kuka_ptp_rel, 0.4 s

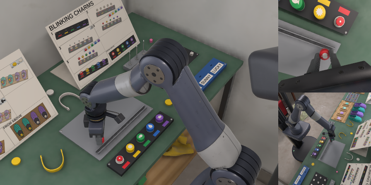R joints -7 45 85 0 50 -31, 533 55 859, -1 0 -100, -62 79 0, 29. Torso joints 490. Base. Camera -52 570 1874, 43 -55 -71, -79 -62 0

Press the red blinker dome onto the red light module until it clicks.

PTP_REL {A1 -2.08, A2 -6.90, A3 14.07, A4 -0.51, A5 -7.33, A6 -38.68}
GRIP(20.4)
